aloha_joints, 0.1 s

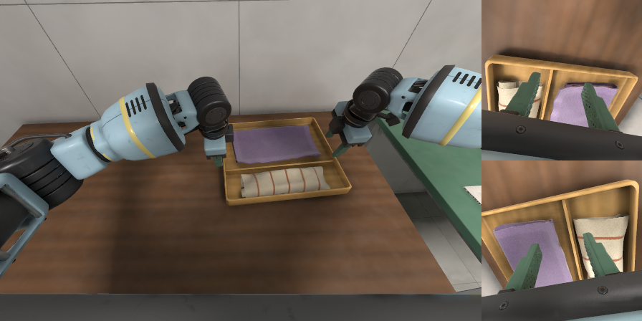R joints 109 45 -96 88 80 -71 -51, 595 -274 124, 23 3 -97, -97 -11 -24, 56. L joints 93 19 -74 89 58 -94 -18, 557 65 125, 25 2 -97, 96 11 25, 56. Torso joints 449. Base. Head 0 50. Camera 166 0 558, 64 0 -77, 0 -100 0
[1.617, 0.323, -1.293, 1.559, 1.014, -1.643, -0.322, 0.50, 1.902, 0.788, -1.679, 1.544, 1.391, -1.242, -0.890, 0.51, 0.449, 0.000, 0.000, 0.000, 0.001, 0.873]

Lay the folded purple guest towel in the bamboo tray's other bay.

[1.629, 0.460, -1.265, 1.722, 1.108, -1.702, -0.302, 0.50, 1.937, 0.853, -1.669, 1.626, 1.431, -1.301, -0.887, 0.51, 0.448, 0.000, 0.000, 0.000, 0.000, 0.873]
